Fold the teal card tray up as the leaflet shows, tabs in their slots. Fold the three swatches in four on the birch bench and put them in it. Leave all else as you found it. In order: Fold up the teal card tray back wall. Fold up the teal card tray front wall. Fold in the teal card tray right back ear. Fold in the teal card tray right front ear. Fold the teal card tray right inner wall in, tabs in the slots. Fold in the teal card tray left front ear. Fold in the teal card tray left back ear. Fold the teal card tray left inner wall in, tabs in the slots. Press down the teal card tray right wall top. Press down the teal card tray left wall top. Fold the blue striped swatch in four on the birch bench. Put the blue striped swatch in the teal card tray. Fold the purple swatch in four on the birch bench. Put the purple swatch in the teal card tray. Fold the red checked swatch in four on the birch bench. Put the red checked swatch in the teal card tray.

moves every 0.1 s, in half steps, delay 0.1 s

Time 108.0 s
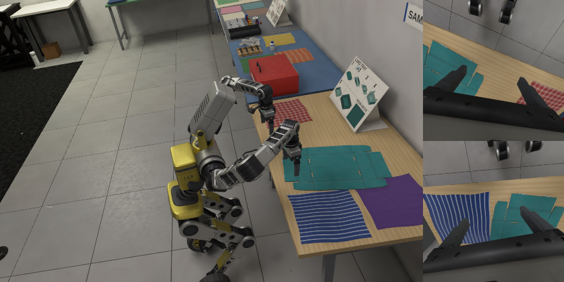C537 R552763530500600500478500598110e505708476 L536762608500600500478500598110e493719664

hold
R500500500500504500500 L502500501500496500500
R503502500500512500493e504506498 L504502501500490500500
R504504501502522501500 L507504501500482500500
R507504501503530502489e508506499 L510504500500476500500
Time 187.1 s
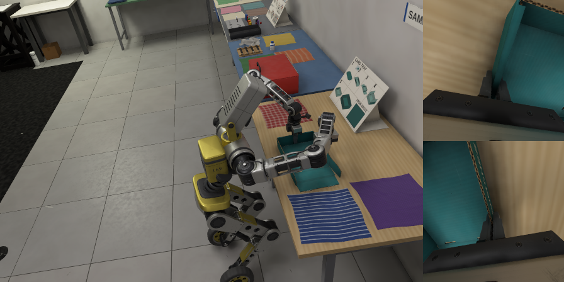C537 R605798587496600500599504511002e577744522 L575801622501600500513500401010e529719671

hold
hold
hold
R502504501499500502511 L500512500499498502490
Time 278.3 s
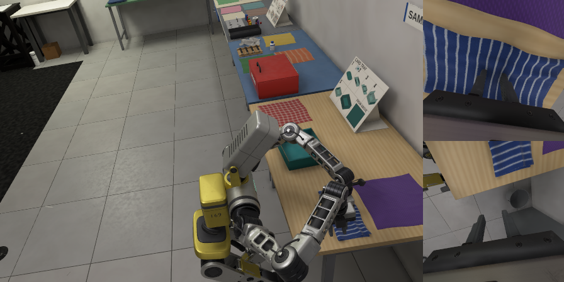C537 R576767439509600500600491502036e523727387 L601804492507600501506500400030e557730549

hold
L499506502500500500495
hold
hold
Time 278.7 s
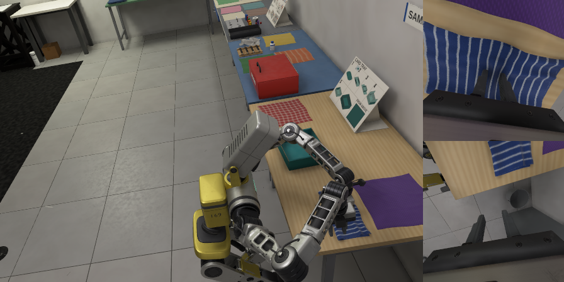C537 R576767439509600500600491502036e523727387 L601804492508600500506500400025e557730549

hold
L499506502502500501494
hold
hold
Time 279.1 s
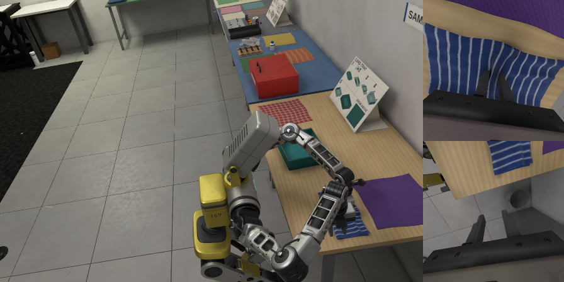C537 R576767439509600500600491502036e523727387 L601804492507600501506500400019e557730549

hold
L500506500500500500495
hold
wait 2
L499506502500500500496
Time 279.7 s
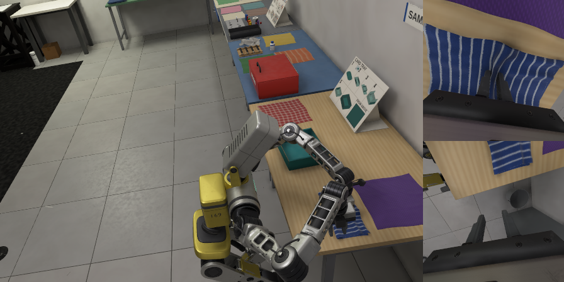C537 R576767439509600500600491503036e523727387 L601804492507600501506500400014e557730549

hold
L499506502502500501497
L500506500502500501495
hold
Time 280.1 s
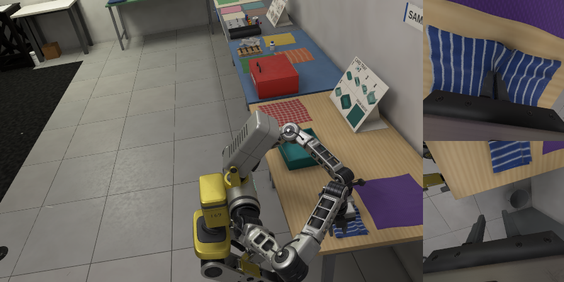C537 R576767439509600500600491502036e523727387 L601804492507600501506500400003e557730549

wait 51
L499498502
L499492502
L500482500
L500472500
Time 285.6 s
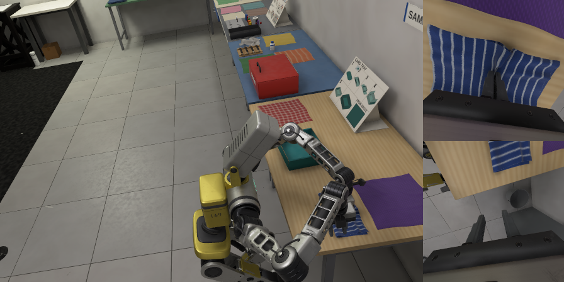C537 R576767439509600500600491502036e523727387 L601802492507600501506501400003e557729549

L500466500
L500464500
L500464500
L502464501
